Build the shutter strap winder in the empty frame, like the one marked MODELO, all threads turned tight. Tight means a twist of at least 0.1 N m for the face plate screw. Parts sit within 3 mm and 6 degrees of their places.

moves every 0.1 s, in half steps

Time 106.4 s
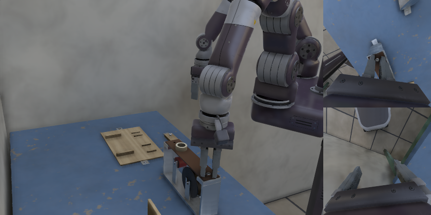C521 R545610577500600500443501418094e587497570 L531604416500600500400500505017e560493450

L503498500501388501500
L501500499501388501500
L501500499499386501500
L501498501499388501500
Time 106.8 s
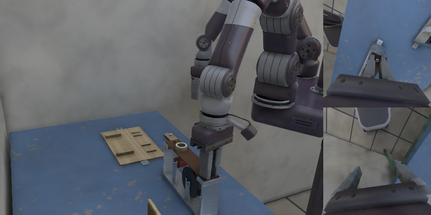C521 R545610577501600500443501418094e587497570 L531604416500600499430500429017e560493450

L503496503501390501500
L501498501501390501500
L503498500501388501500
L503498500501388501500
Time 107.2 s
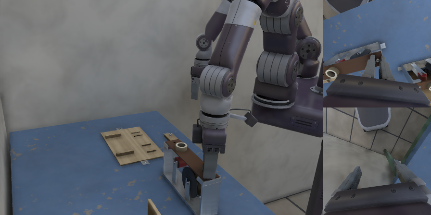C521 R545610577501600500443501418094e587497570 L531604416500600500505500400017e560493450

L503498500501388501500
L501498501500388500500
L501498501500388500500
L501498501500388503500
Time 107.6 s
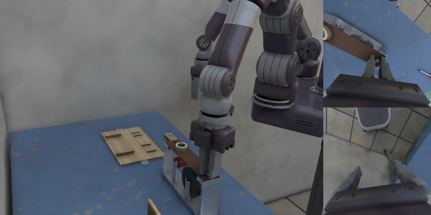C521 R545610577501600500443501418094e587497570 L530604416500600500578500437017e559493450

L503498500500388503500
L503496500501388501500
L503496500501390501500
L501498501499390501500
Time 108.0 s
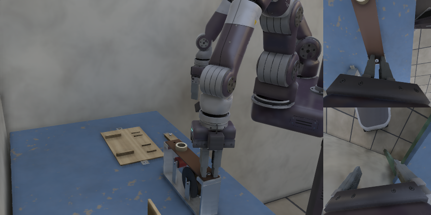C521 R545610577501600500443501418094e587497570 L531604416500600500599500515017e560493450

L501498501499388501500
L501498501501388501500
L503498500501386501500
L503498500500388503500
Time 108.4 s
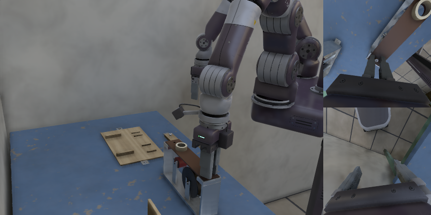C521 R545610577501600500443501418094e587497570 L531604416500600500555500584017e560493450

L503498500500390503500
L501498501501388501500
L501498501500388500500
L501498501499390501500
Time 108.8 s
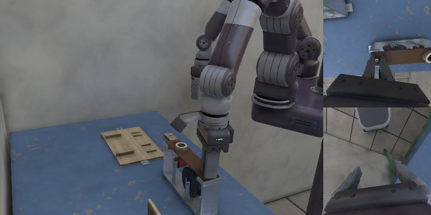C521 R545610577501600500443501418094e587497570 L531604416500600500475500597017e560493450

L503498500499404501483
L503498500500480500500
L501498501501564499500
L501498501500606500500
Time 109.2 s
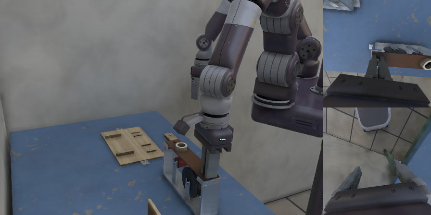C521 R545610577500600500443501418094e587497570 L531604416500600500479500598010e560493450

L501498501500612500500
L501498504500612500500
L501498504499612499500
L501498504499612499500
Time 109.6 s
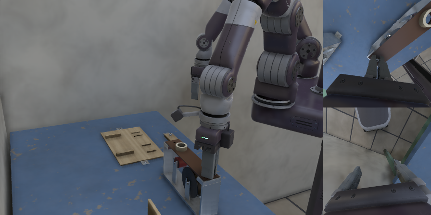C521 R545610577500600500443501418094e587497570 L531604415500600499558501581010e560493450

L501498504501612499500
L501498504501612499500
L501498504500612497500
L503498506500612497500
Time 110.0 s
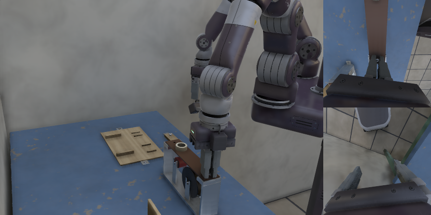C521 R545610577500600500443501418094e587497570 L530604415500600499599500511010e560493450

L503498506501612499500
L503498506501612499500
L504498504500612497500
L504498504500612497500
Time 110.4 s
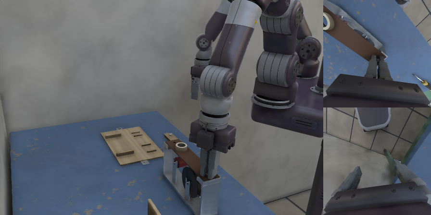C521 R545610577501600500443501418094e587497570 L530604415499600499581500442010e560493450

L504498504500612497500
L504498504500612497500
L504498504500610497500
L504498504500612497500
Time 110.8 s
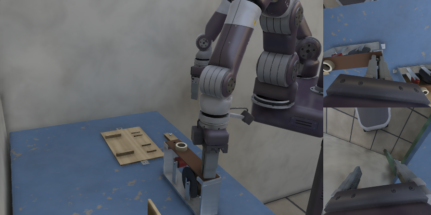C521 R545610577501600500443501418094e587497570 L530604416500600500502500400010e560493450

L504498504500612497500
L504498504500612497500
L506498503500612500500
L504498502500612500500
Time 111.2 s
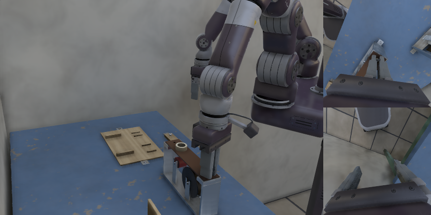C521 R545610577501600500443501418094e587497570 L530604416499600500427499432010e560493450

L504498502500612497500
L504498502500614497500
L504498502499612499500
L504498502499610499500
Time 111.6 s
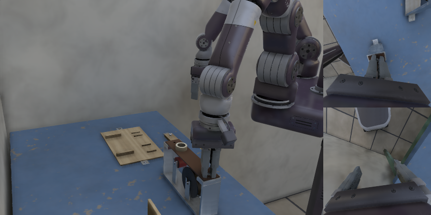C521 R545610577501600500443501418094e587497570 L530604416500600500400500509010e560493450

L503498503499604499500
L503498503500566500500
hold
hold
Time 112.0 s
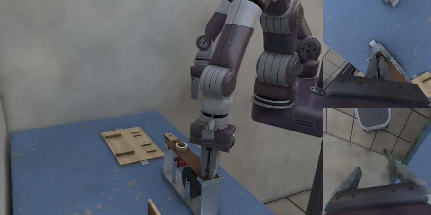C521 R545610577501600500443501418094e587497570 L531604416500600499412500547010e560493450

L503498503500500500500
hold
L503498503501492499510
L501498501501452499507
L500496500501412501500
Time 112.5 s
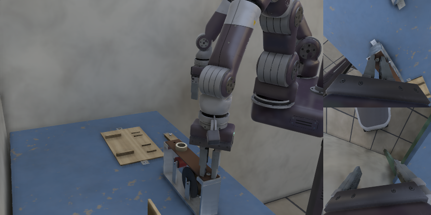C521 R545610577500600500443501418094e587497570 L530604416500600500403500525017e559493450

L503498500500392503500
L503498500499388501500
L503498500500388500500
L501498501501390501500
